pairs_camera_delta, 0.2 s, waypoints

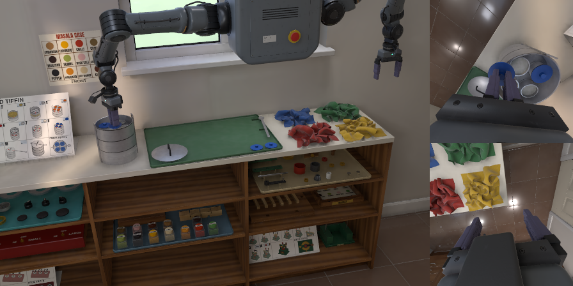R 805 -318 2088, 4 89 45, 98 -13 17, 94. L -433 -90 1922, 5 89 45, -61 -33 72, 14. Base. Camera 1822, -4 -89 -45

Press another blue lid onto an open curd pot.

L: position x=-27 y=-8 z=+22 rotation rx=-0.3 ry=-0.1 rz=+0.3 grip=-14 | base forward=+0 left=+0 turn_left=+0.0
